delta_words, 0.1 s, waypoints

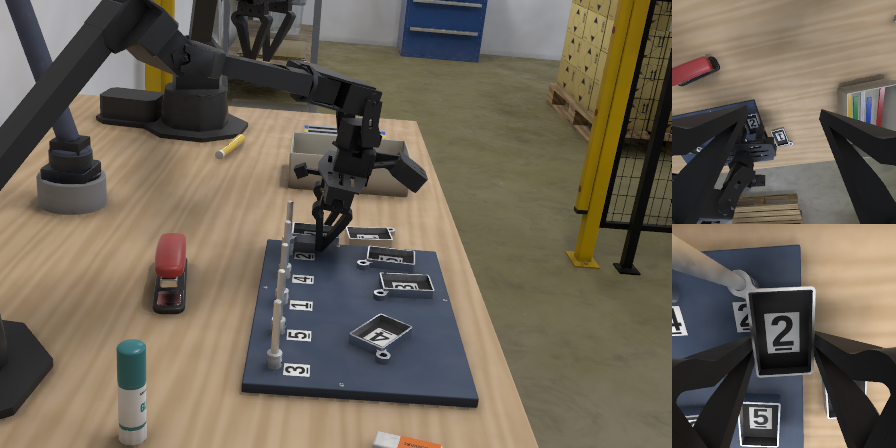R 19 443 1023, -16 99 0, -1 0 100, 44. L -88 226 1155, -5 100 -5, 27 6 96, 66. Camera 472, 3 38 92, 100 -8 0

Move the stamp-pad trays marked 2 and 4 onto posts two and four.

R left 2 down 4 tipaway 0 open 16 L right 0 tipaway 1
